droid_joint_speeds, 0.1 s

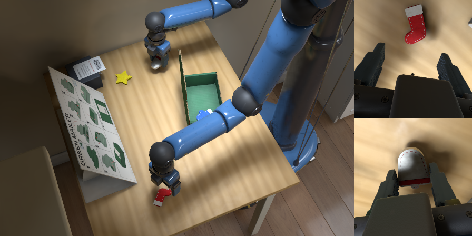R joints -14 6 88 0 -93 -33, 461 -121 52, 0 0 -100, 73 -69 0, 50. L joints 28 16 80 0 -96 13, 485 429 85, 0 0 -100, 65 -76 0, 84. Torso joints 766. Base. Camera 466 995 1468, -3 -51 -86, -99 11 -3

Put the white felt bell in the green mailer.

[-0.02, -0.59, 1.01, 0.01, -0.45, -0.17, 0.57, 0.00, 0.01, -0.03, 0.00, 0.01, 0.00, 0.10, 0.000, 0.000, 0.000, 0.00]
